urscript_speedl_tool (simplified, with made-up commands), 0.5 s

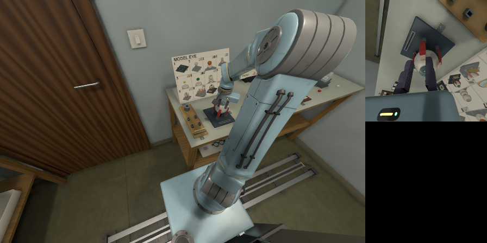R 207 465 496, 0 100 0, -91 0 42, 26. Base. Camera 601, 0 78 63, 100 0 0

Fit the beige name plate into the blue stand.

speedl(in_tool([0.000, 0.000, 0.000, 0.00, 0.00, 0.00]), a=5)
rq_move(162)
set_base([0.000, 0.103, 0.000])
